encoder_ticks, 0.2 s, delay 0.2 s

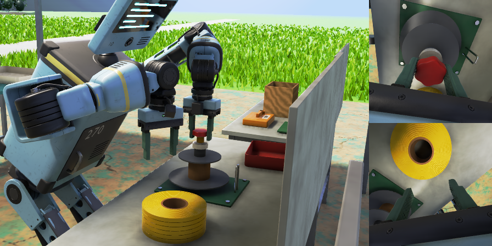R joints 137 52 -86 113 -75 101 -83, 457 -245 995, 0 0 -100, -57 -82 0, 68. L joints 159 13 -116 98 125 -72 159, 467 24 976, 0 0 -100, 100 -3 0, 48. Torso joints 342. Base. Camera 945 -1221 1361, -38 89 -25, 92 40 3
3604,2644,1075,3335,1198,3202,1106,68,3852,2190,731,3161,3475,1229,3863,48,342,0,0,2048

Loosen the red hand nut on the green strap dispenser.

3604,2645,1075,3336,1198,3202,1106,68,3855,2190,733,3160,3478,1226,3865,39,342,0,0,2048
